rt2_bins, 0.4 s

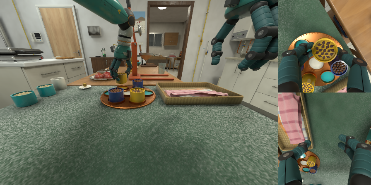R 424 -217 168, 0 0 -100, -100 -1 0, 71, tips 0 -45 145, 12 44 146, -12 44 147. L 671 90 77, 15 17 -97, 78 -62 1, 50, tips 0 35 145, 12 -33 147, -12 -32 147. Base. Head 0 22. Camera 190 0 181, 93 0 -38, 0 -100 0

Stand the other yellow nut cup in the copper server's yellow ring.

0 128 128 128 128 128 128 110 128 128 128 128 128 128 128 128 128 128 127 122 128 128 128 183 128 128 128 128 128 128 128 128 128 128 128 128 128 128
